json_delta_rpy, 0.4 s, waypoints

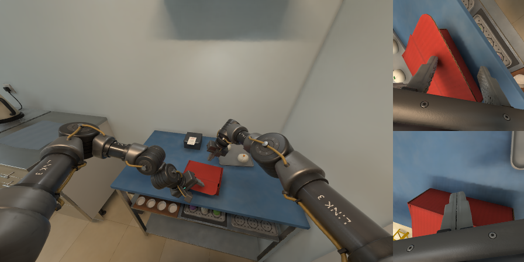R 685 30 85, 1 39 -92, 15 -91 -38, 0. L 471 77 100, 33 -48 -81, -43 69 -58, 64. Base. Camera 137 17 671, 80 14 -58, 17 -99 0

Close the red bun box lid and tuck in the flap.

{"right": {"position": {"x": -10.7, "y": 15.9, "z": -4.2}, "rotation": {"roll": 0.1, "pitch": -0.2, "yaw": -0.2}, "grip": 0.04}, "left": {"position": {"x": -1.4, "y": 1.8, "z": -26.4}, "rotation": {"roll": 3.7, "pitch": -4.1, "yaw": -7.8}}}
